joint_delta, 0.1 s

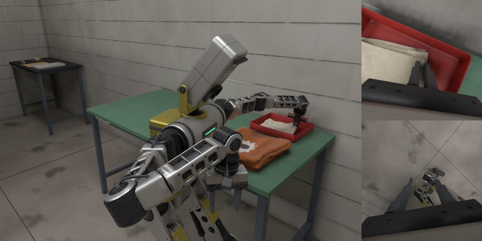R joints 95 71 -69 132 -70 108 -66, 297 -260 987, 0 0 -100, -76 -64 0, 59. L joints 62 79 -67 32 62 -68 48, 262 843 843, -15 51 -85, 99 3 -16, 10. Torso joints 329. Base. Camera 563 -862 1506, -52 77 -36, 83 55 -2

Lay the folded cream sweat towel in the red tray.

L505494501496494498501520 B500500500
